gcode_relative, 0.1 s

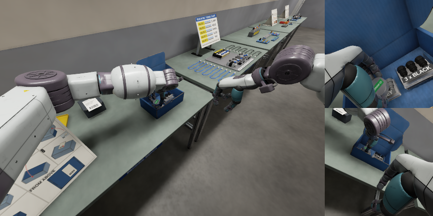R 604 -268 210, -1 0 -100, 80 60 -1, 16, tips 21 33 153, 23 83 155, 9 55 93. L 814 34 49, 1 0 -100, -72 -70 0, 47, tips 21 -24 153, 30 -91 155, 5 -91 154. Base. Camera 203 0 583, 72 0 -70, 0 -100 0

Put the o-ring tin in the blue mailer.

T1 G91 G1 X0.0 Y0.0 Z0.0 A0.0 B0.0 C0.0 S15.6
T2 G91 G1 X0.0 Y0.0 Z0.0 A0.0 B0.0 C0.0 S48.9
T2 M100 (thumb) -0.1 2.2 0.1
T2 M100 (index) 0.0 -2.1 0.1
T2 M100 (middle) 0.0 -1.9 0.0
